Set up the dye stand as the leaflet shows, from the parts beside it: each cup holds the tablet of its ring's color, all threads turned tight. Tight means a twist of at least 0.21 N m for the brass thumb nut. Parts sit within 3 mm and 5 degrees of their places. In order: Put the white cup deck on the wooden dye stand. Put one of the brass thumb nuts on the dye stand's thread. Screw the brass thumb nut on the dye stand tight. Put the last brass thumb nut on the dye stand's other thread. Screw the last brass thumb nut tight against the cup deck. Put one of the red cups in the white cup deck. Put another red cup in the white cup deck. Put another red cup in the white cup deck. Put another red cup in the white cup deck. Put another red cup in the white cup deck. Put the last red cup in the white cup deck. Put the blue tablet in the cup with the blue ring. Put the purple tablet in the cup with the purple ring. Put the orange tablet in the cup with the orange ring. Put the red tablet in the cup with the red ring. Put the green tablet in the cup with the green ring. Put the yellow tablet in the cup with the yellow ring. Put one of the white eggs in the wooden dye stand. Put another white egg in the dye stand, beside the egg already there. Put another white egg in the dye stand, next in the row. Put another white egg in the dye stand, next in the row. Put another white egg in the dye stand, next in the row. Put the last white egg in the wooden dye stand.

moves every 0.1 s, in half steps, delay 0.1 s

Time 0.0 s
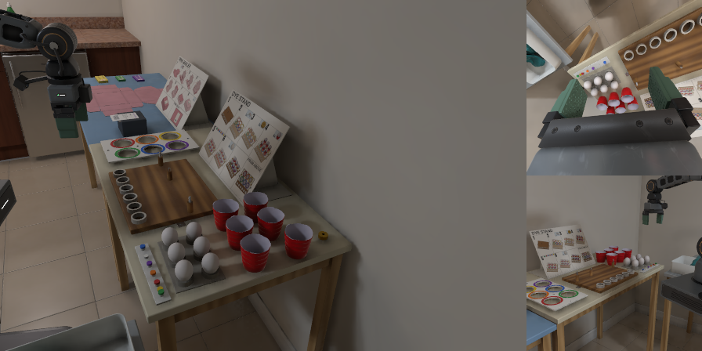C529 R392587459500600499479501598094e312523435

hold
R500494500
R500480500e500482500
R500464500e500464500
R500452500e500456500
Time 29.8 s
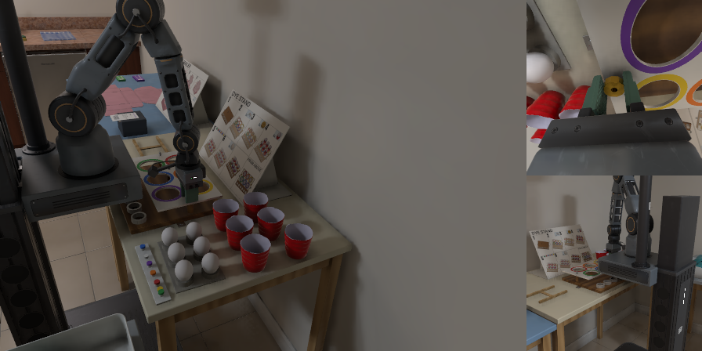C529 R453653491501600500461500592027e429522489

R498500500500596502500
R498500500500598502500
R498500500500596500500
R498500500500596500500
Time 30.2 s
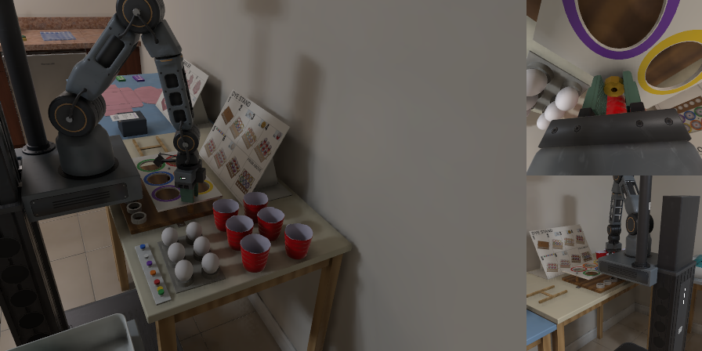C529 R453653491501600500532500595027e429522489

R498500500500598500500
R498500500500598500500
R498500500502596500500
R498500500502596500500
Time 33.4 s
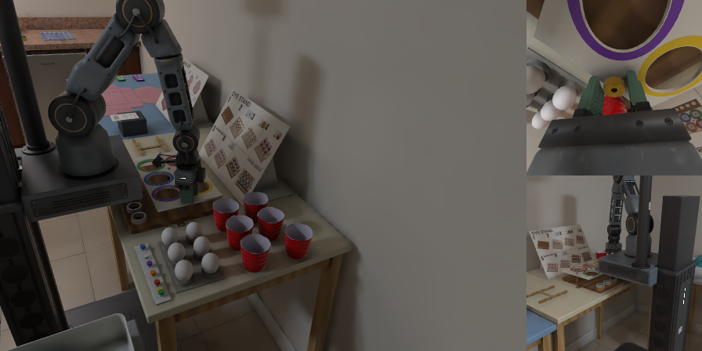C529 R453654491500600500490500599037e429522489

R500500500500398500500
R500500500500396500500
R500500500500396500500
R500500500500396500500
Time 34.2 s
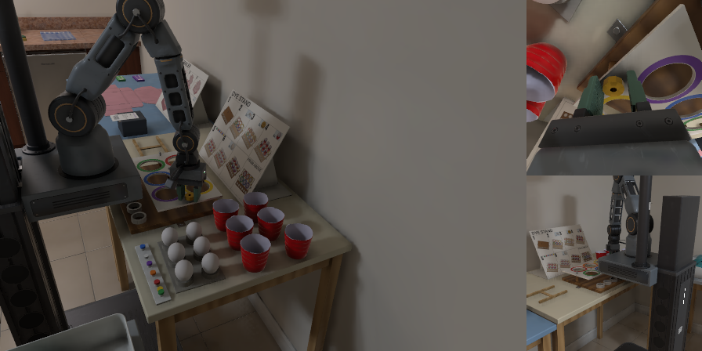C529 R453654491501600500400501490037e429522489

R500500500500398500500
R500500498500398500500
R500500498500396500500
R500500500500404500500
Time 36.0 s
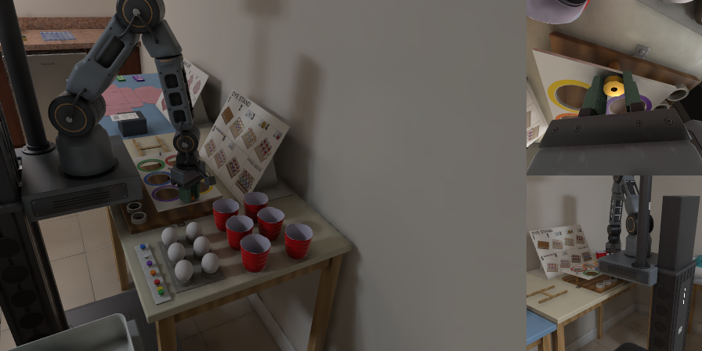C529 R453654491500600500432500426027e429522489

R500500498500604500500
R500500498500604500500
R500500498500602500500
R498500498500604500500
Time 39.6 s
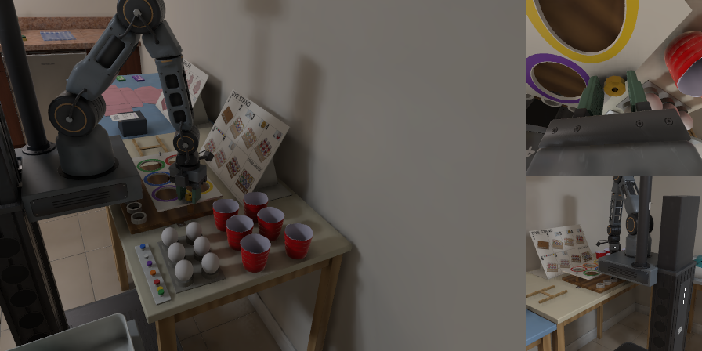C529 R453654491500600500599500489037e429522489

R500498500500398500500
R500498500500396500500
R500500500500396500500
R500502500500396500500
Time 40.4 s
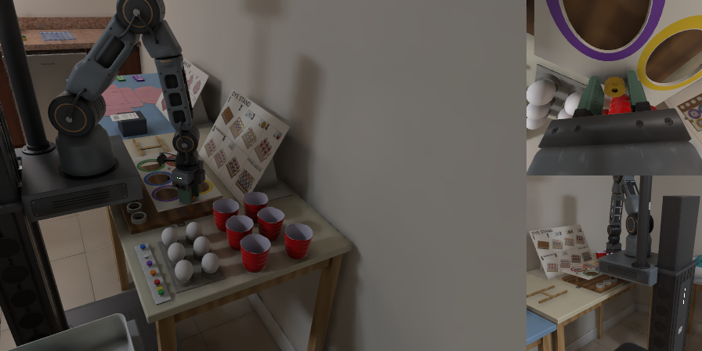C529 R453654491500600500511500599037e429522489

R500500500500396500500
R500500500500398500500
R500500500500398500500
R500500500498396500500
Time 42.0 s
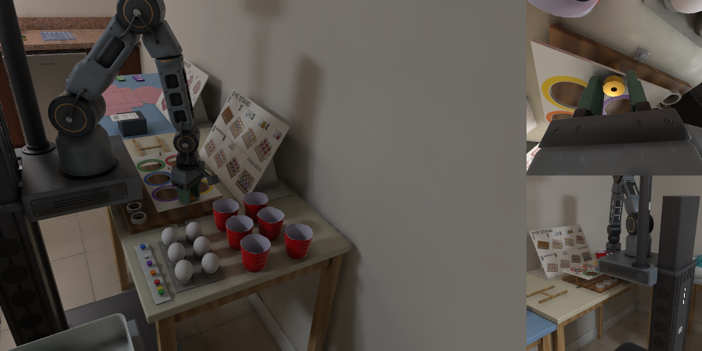C529 R453654491500600500458500409037e429522489

R500502500500500500463
R500500500
hold
hold
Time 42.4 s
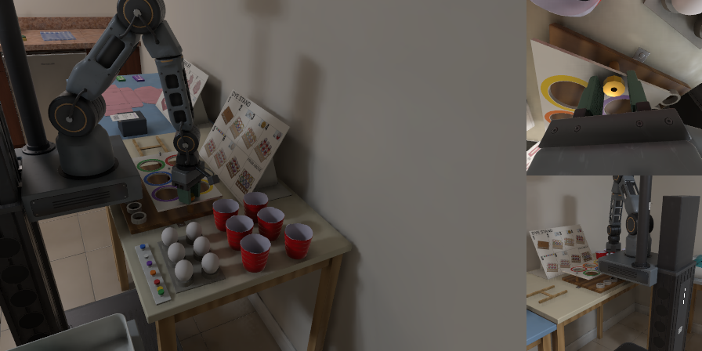C529 R453654491500600500459500409037e429522489

hold
hold
hold
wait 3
R500500500500544500500
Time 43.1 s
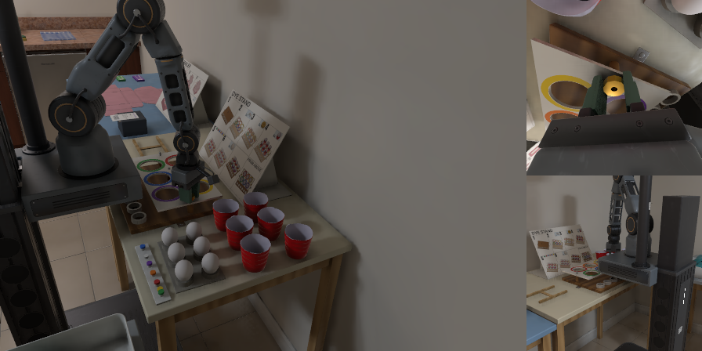C529 R453654491500600500458500409027e429522489

R500500500500588500500
R500500500500602500500
R500500498500602500500
R500500498500602500500
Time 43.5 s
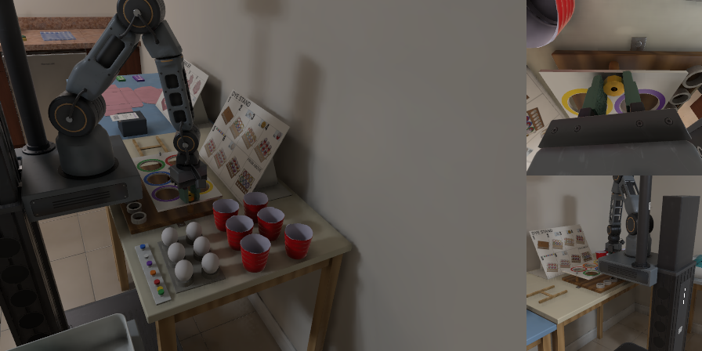C529 R453654491500600500413500450027e429522489

R500500498500604500500
R500500498500604500500
R498500498500602500500
R498500498500602500500
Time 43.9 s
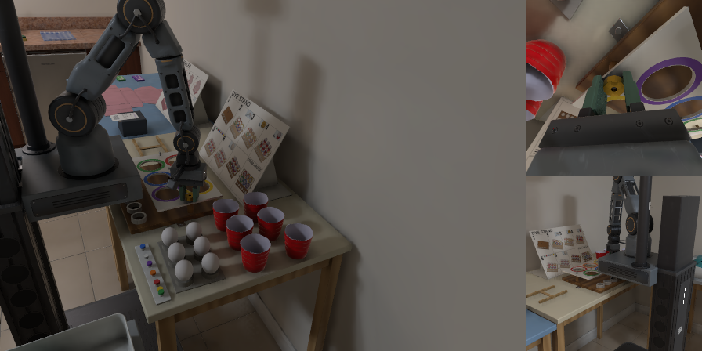C529 R453654491500600500403500526027e429522489

R498500498500602500500
R498500498500602500500
R498500498500602500500
R498500498500602500500
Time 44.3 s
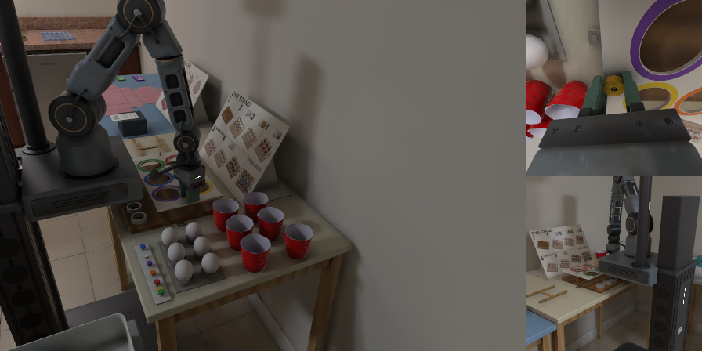C529 R453654491500600500449500586027e429522489

R498500498500604500500
R496500499500604500500
R496500501500604500500
R496500501500604500500
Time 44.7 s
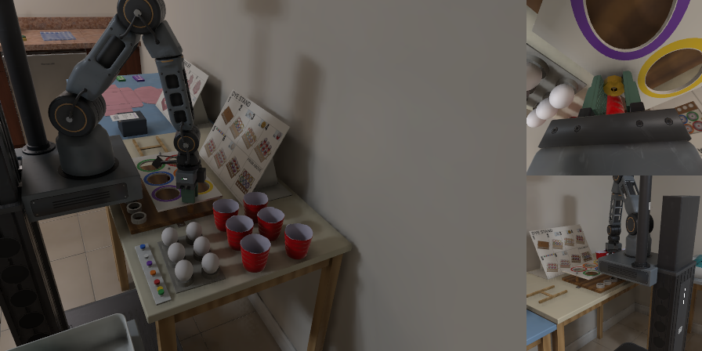C529 R453654491500600500525500597027e430522489

R496500501500602500500
R496500501500602500500
R496500501502602500500
R498500500502604500500
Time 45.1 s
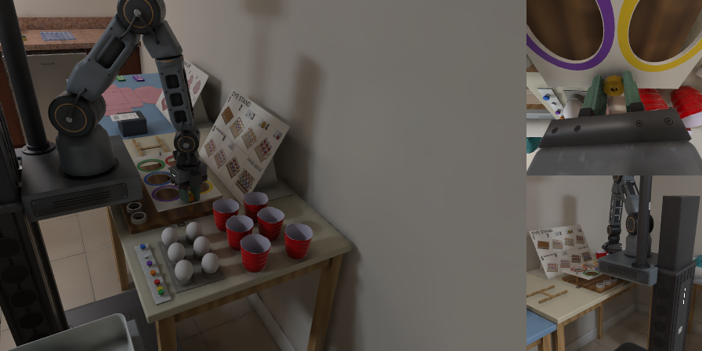C529 R453654490500600500586500551027e430522489

R498500500500604500500
R498500500500604500500
R498500502500602500500
R498500502500602500500
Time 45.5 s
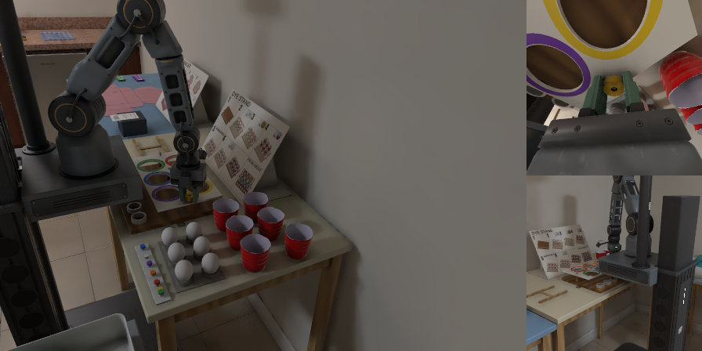C529 R453654490500600500597500475027e430522489

R498500502500602500500
R498500502500602500500
R500500500500596500510
R500500500500560500500
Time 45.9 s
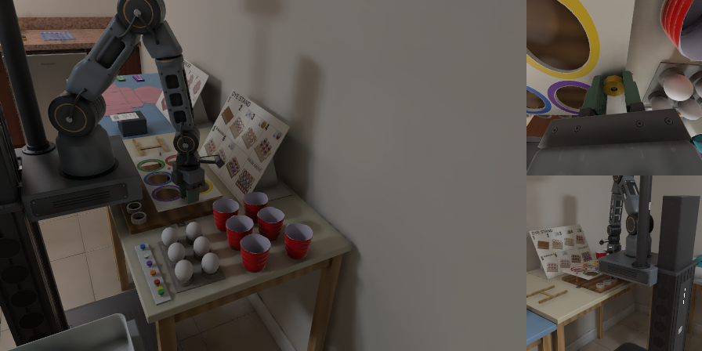C529 R453654491500600500552500415027e430522489

hold
hold
R500500500500492500500
R500500500500456500500
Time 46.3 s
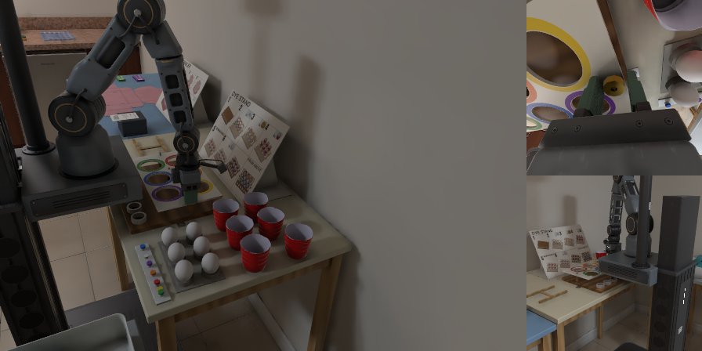C529 R453654491500600500537500407037e430522489

R500500500500418500500
R500500500500400500500
R500500500500398500500
R500500500500396500500
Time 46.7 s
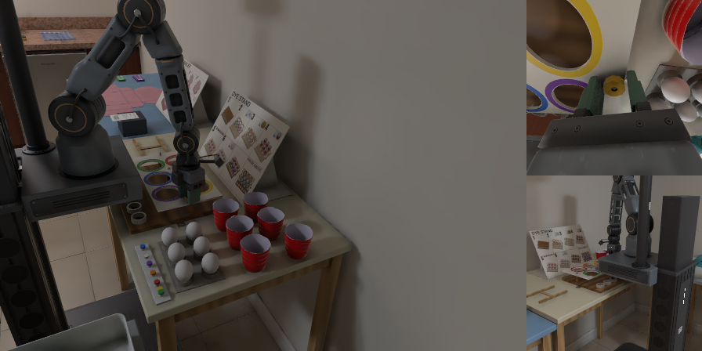C529 R453654491500600500583500445037e430522489

R500500500500396500500
R500500500500396500500
R500500500500396500500
R500500500500398500500
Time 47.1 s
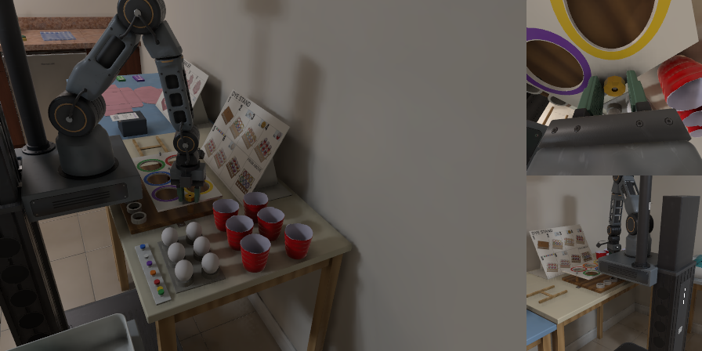C529 R453654491500600500598500521037e430522489

R500500500500398500500
R500500500500396500500
R500500500500396500500
R500500500500398500500
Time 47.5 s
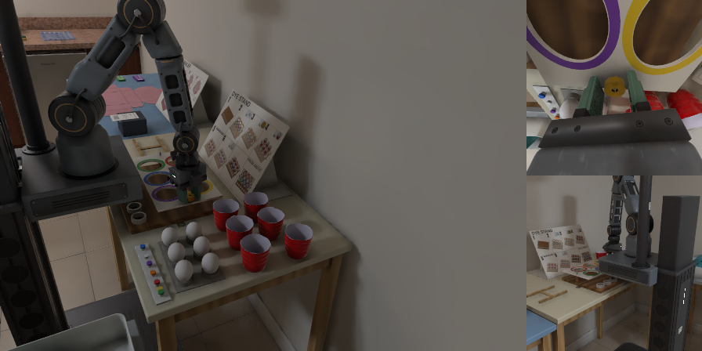C529 R453654491501600500555500584037e430522489

R500500500500398500500
R500500500500396500500
R500500500500396500500
R500500500498396500500
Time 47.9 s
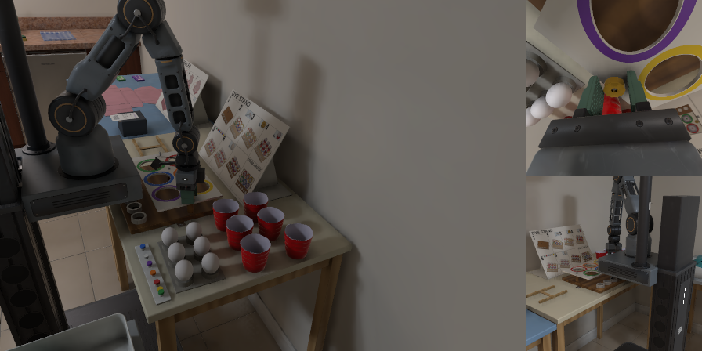C529 R453654491500600500470500596037e430522489

R500500500498396500500
R500500500500398500500
R500500500500396500500
R500500500500398500500
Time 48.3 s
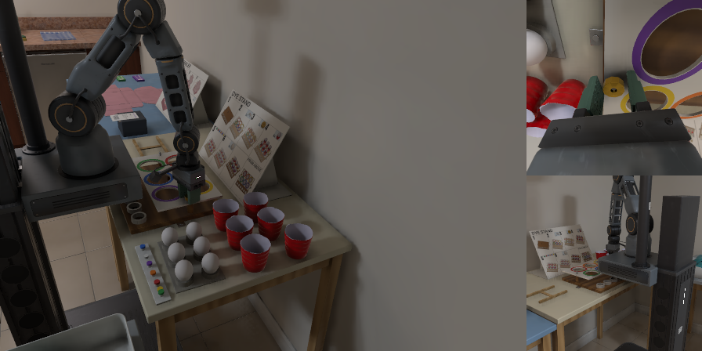C529 R453654491500600500416500555037e430522489

R500500500500398500500
R500500500500396500500
R500500500500396500500
R500498500500396500500
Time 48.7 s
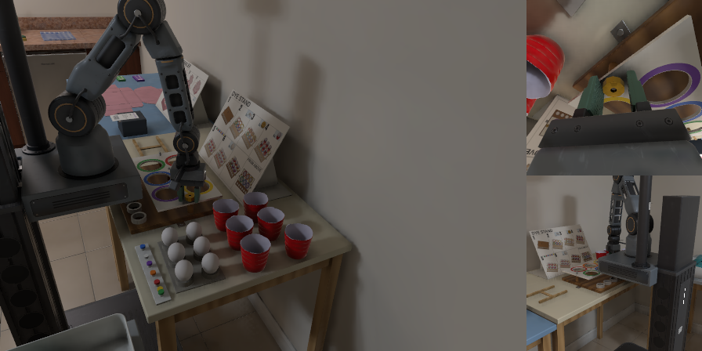C529 R453654491500600500402500480037e430523489

R500498500500396500500
R500500500500398500500
R500500500500406500500
R500500500500440500500
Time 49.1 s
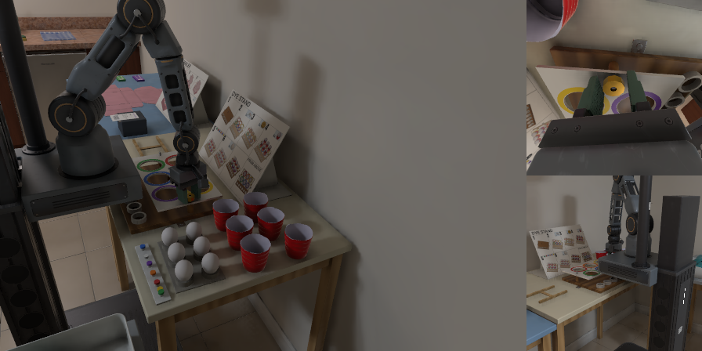C529 R453654491500600500444500417037e430522489

hold
hold
R500500500500500500463
hold
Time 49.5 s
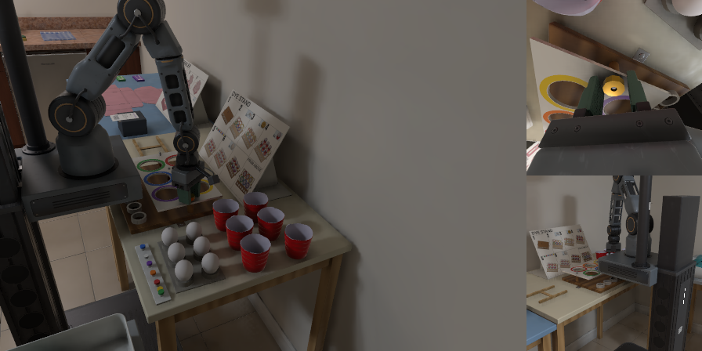C529 R453654491500600500460500408037e430522489

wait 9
R498500498
hold
hold
R498500498500542500500
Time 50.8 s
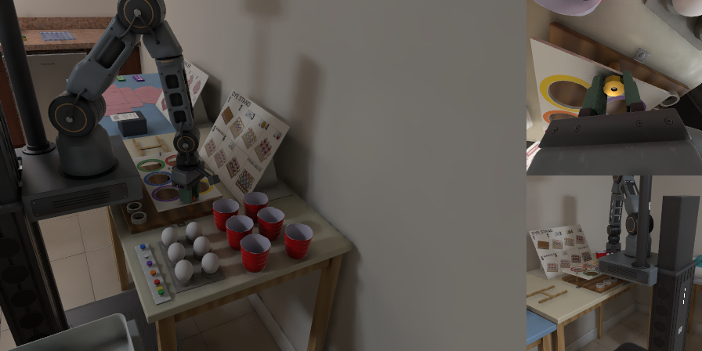C529 R453654491500600500460500408027e430522489

R498500498500584500500
R498500498500600500500
R498500498500602500500
R498500498500602500500
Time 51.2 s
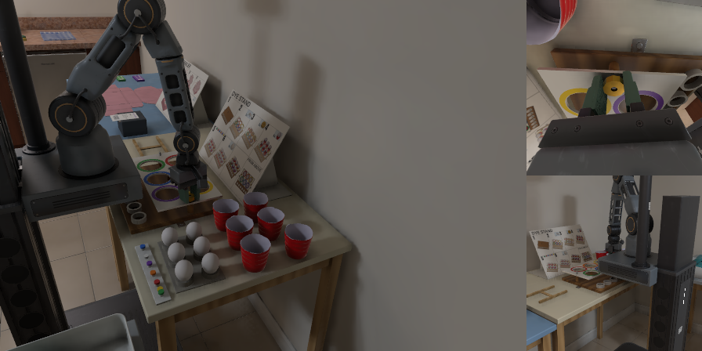C529 R453654491500600500416500446027e430522489

R498500498500602500500
R498500498500602500500
R498500498500602500500
R497500497500602500500
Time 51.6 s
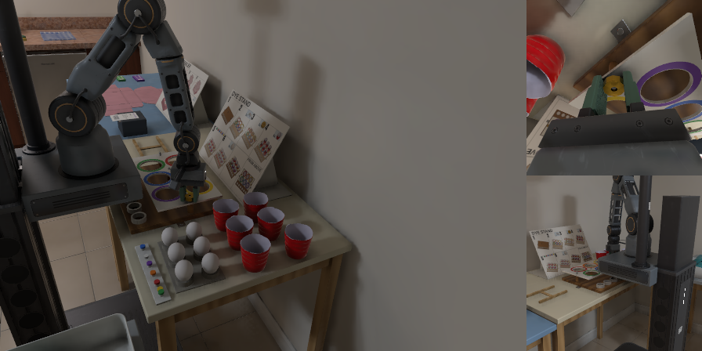C529 R453654491500600500402500519027e430522489

R495500497500602500500
R495500497500602500500
R496500499500602500500
R496500499500602500500
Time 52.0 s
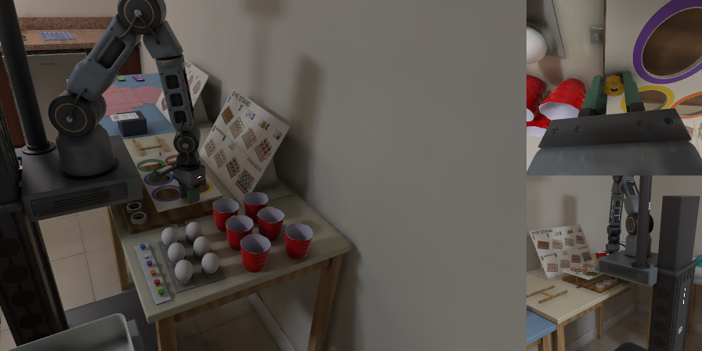C529 R453654491500600500442500582027e430522489

R496500499500602500500
R496500499500604500500
R496500499500602500500
R496500499500602500500
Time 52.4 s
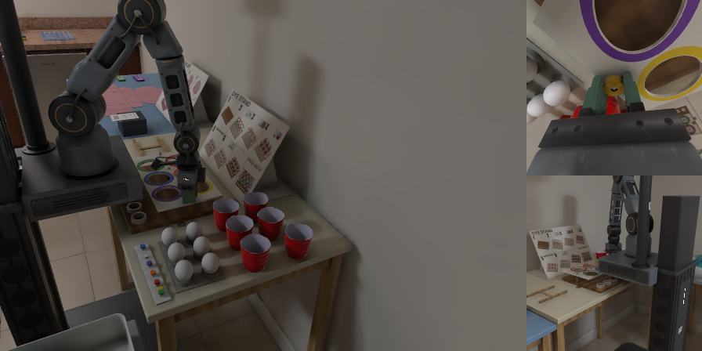C529 R453654491500600500516500599027e430522489

R496500499500602500500
R496500499500602500500
R496500499500600500500
R496500501500600500500
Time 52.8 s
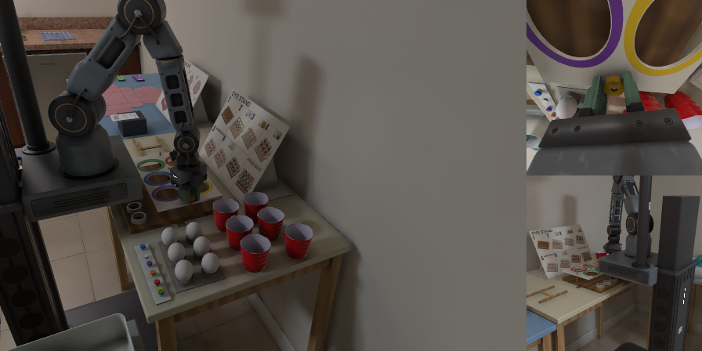C529 R453654490500600500580500561027e430523489

R496500501502602500500
R496500501502602500500
R496500501500598500500
R496500501500582500500
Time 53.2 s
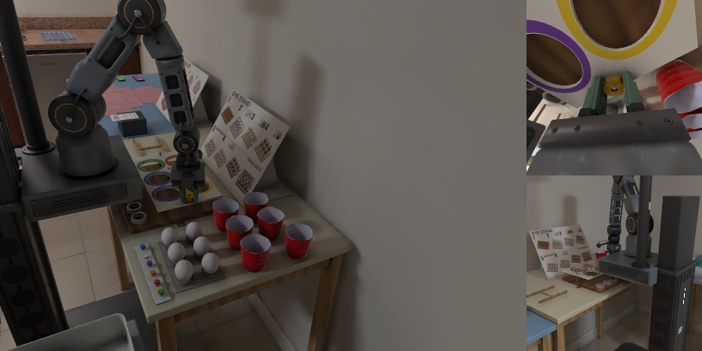C529 R453654490500600500599500490027e430523489

R496500501500562500500
R498500500500548500500
R498500500500536500500
R498500500500528500500
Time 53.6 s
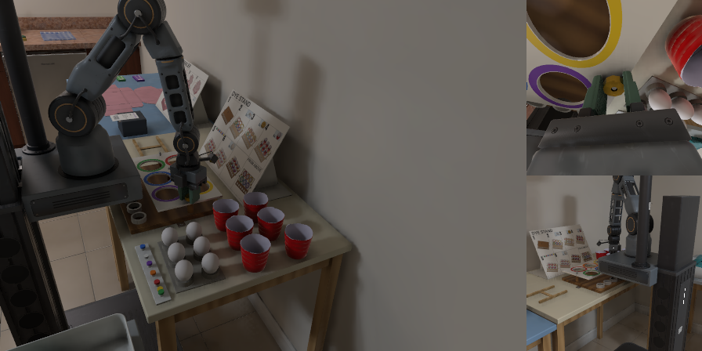C529 R453654490500600500586500449027e430523489

R498500500500522500500
R498500500500514500500
R498500500500510500500
R498500500500508500500
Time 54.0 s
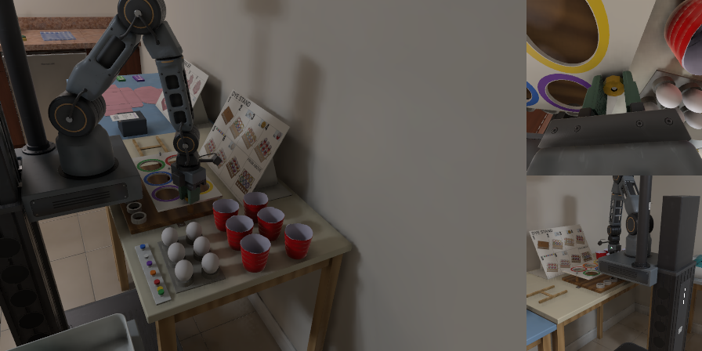C529 R453654491500600500579500439027e430523489

hold
hold
R498500500500504500500
hold
R498500500500506500500
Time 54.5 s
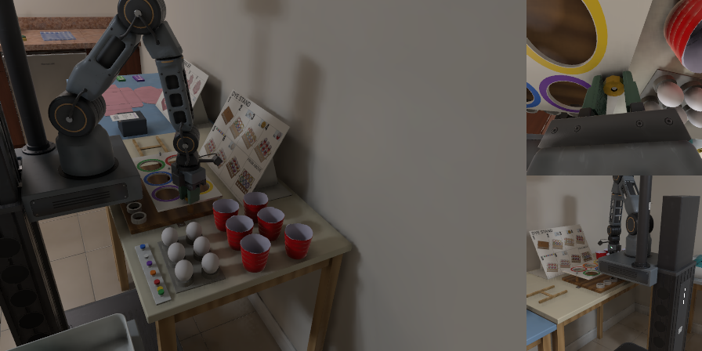C529 R453654491501600500578499437027e430523489

hold
hold
R498500500500502500513
hold
hold
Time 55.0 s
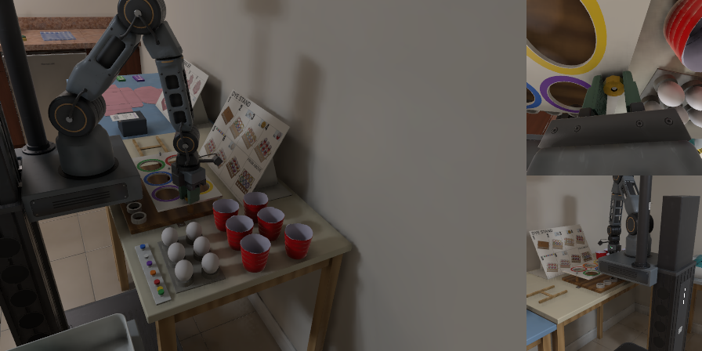C529 R453654491501600500577499436027e430522489

hold
hold
hold
hold
R500482500
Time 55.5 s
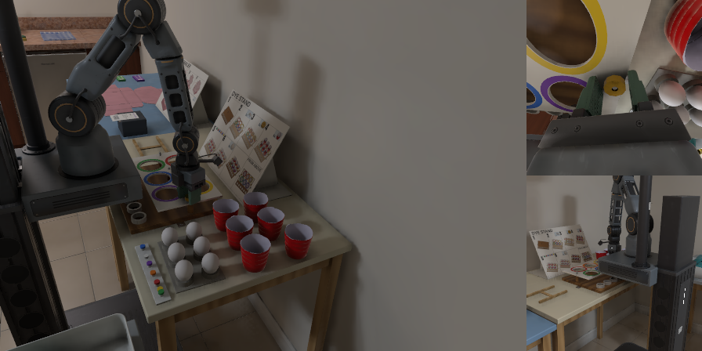C529 R452654491501600500577499436040e430522489

R500464502500496502503
R498454511500486502500
R499450525498476500500
R499450543498468500500
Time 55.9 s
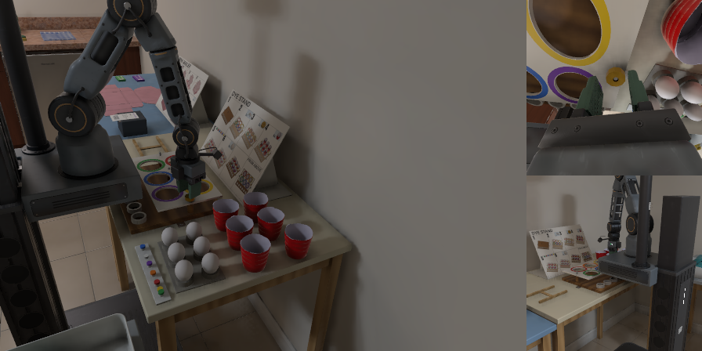C529 R452646492500600500581500442041e420516490

R498454556498464502500
R500460566498462502500
R498466570498462500500
R497472572498462500500
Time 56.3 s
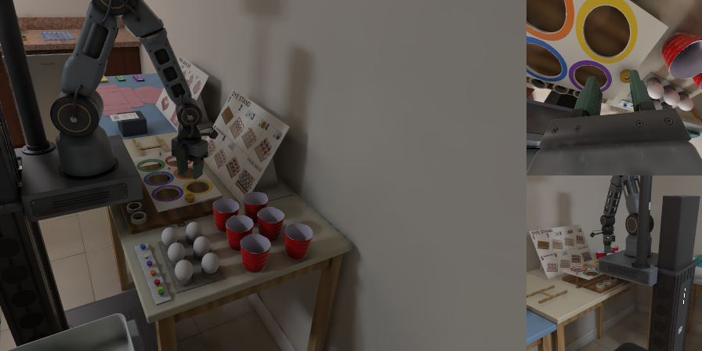C529 R452636505500600498594500466043e411513495

R499476572498462502500
R499478574498462502500
R500480576498462500500
R498484576498462500500
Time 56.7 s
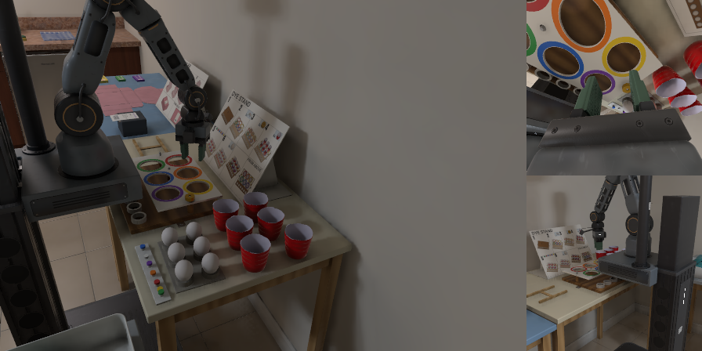C529 R452631521500600495600500494043e408512500

R498486576500462500500
R500488576500464500500
R498488576498464500500
R498490578498462500500
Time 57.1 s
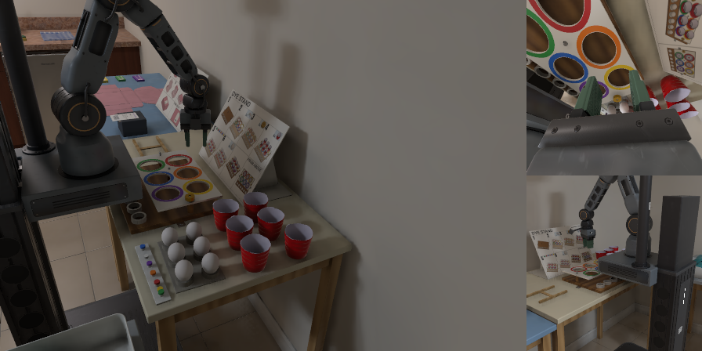C529 R452628538502600494597500522043e408514507

R498492578500462500500
R498494576500462500500
R500494578498462500500
R500496578498462498500
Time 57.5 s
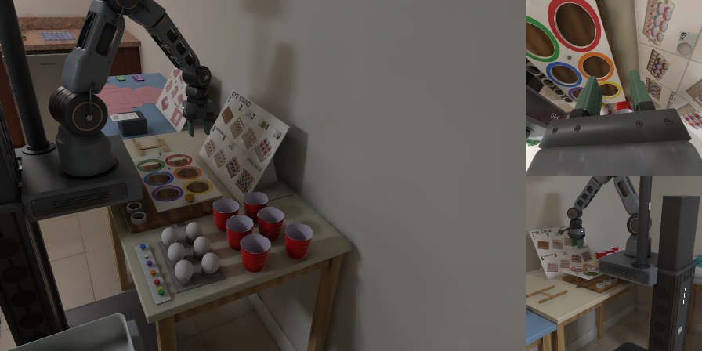C529 R451626555504600493587500550043e409517515

R498498578500462498500
R498500578500464498500
R498502578500464498500
R498504578500462498500
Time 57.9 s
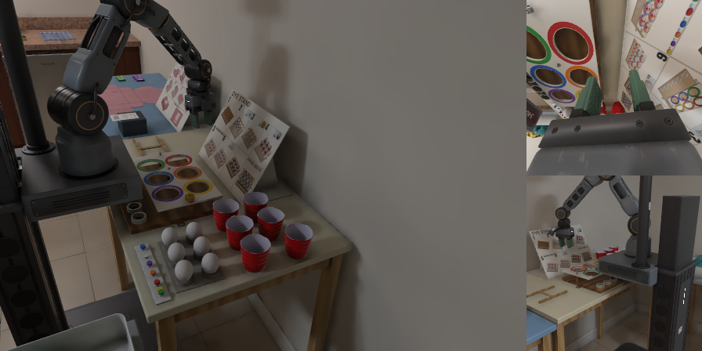C529 R451626572507599493569500572043e410523524

R498506576500462498500
R498510576500462498500
R500512578500462498500
R500514578500464498500
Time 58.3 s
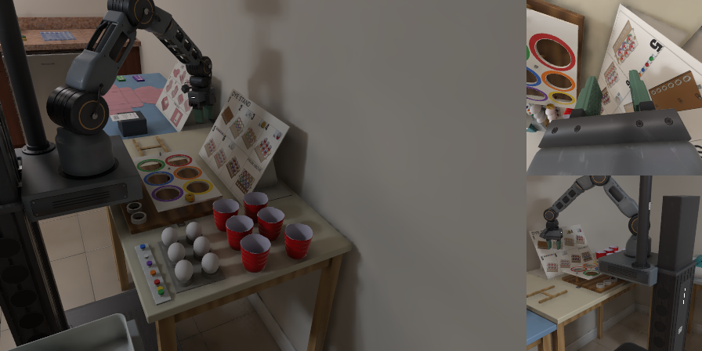C529 R451627590510599494546501589043e410530534

R498516576500464498500
R498520576500462498500
R499524574502462498500
R499530572502462498500
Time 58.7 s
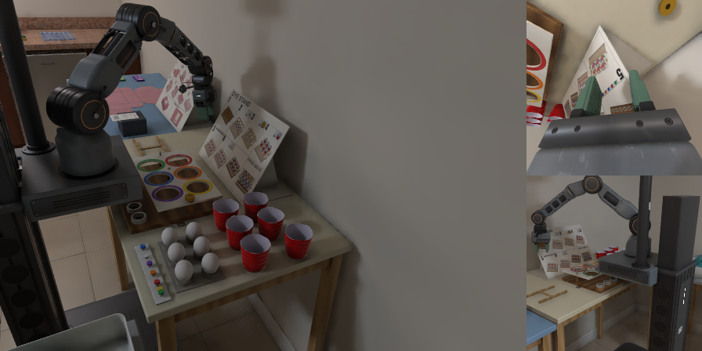C529 R451631606513599496518501598043e411541543

R498534570502462498500
R498542568502462498500
R499548564502464498500
R499554555502464498500
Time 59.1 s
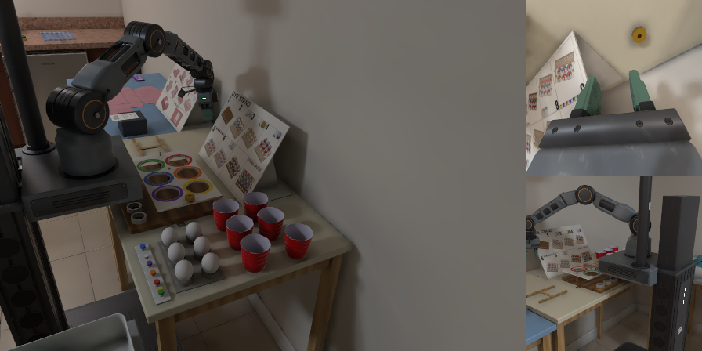C529 R450639622515599501489501599043e412556552

R498562547502462498500
R498568537503462497500
R500570527503464497500
R501558514502472498500
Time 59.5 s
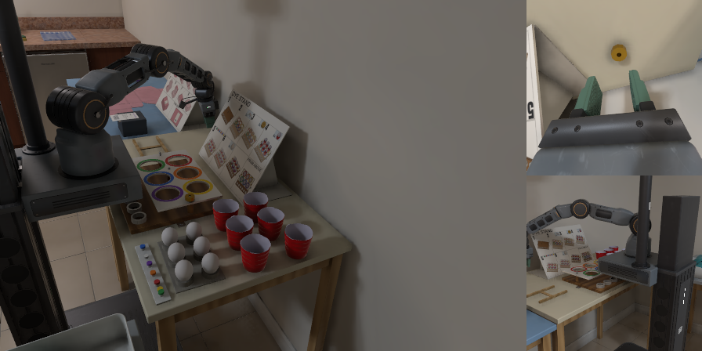C529 R450653631516599505462501592043e412572557

R501542506502480500500
R502520502502490500500
R502506500
hold
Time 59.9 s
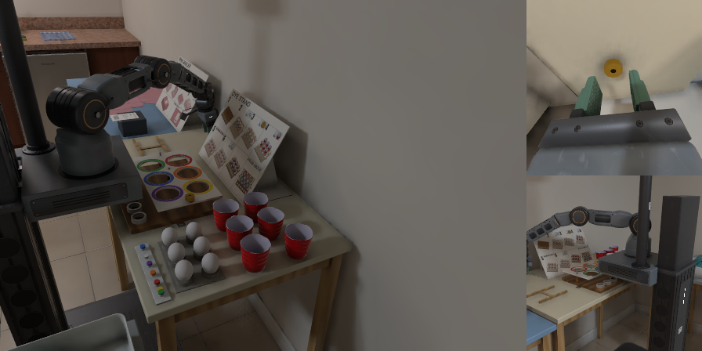C529 R450661633516598508450501587043e412577557

R500500500500500500500
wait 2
R502506500500506500500
R502510500500514500500
R502512500500520500500
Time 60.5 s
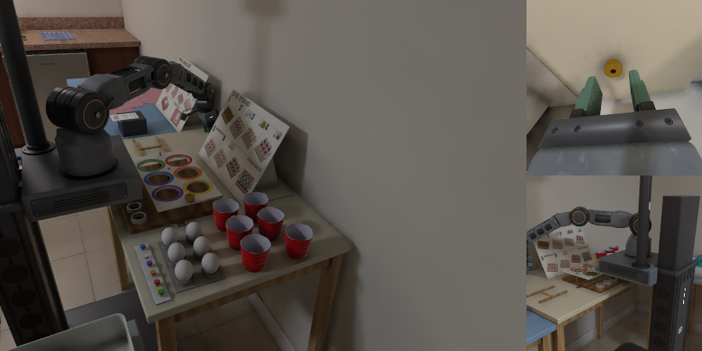C529 R450662633516598508453501588043e412578557

R502514500502522500500
R502518500502518500500
R500520500500512500500
R500522500
